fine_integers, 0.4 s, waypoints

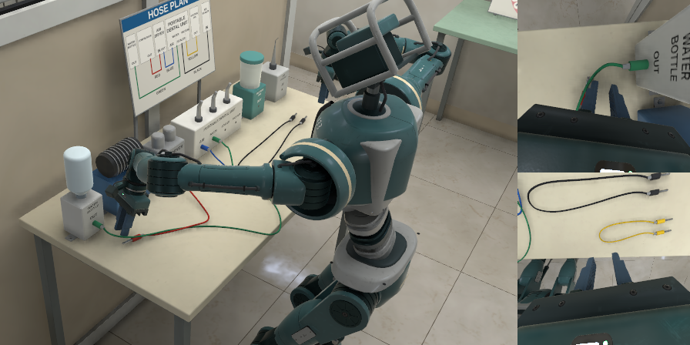R 322 -403 1026, 6 1 -100, 20 -98 0, 31. L 546 302 831, 9 32 -94, 95 -31 -1, 22. Base. Camera -397 1269 1977, 40 -72 -57, -84 -53 8
32244,-40302,102618,-31196,-3151,-917,3053,54626,30209,83107,-23487,-17052,-3971,2152,0,0,0

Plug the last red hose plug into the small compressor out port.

32230,-40301,102621,-31193,-3151,-917,3053,53016,30774,82592,-23500,-17062,-4042,2152,22,4,-6
